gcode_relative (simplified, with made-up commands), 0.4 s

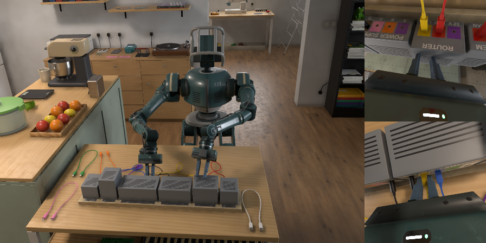R 661 -266 58, 53 0 -85, -2 -100 -2, 13. L 710 -15 121, 63 -16 -76, 24 97 0, 25. Base. Camera 1988 46 1020, -89 -10 -44, -9 100 -4

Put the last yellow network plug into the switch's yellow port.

T1 G91 G1 X-8.6 Y0.6 Z0.9 A-0.1 B-0.2 C0.0 S27.8
T2 G91 G1 X0.0 Y0.0 Z0.0 A0.0 B0.0 C0.0 S24.7
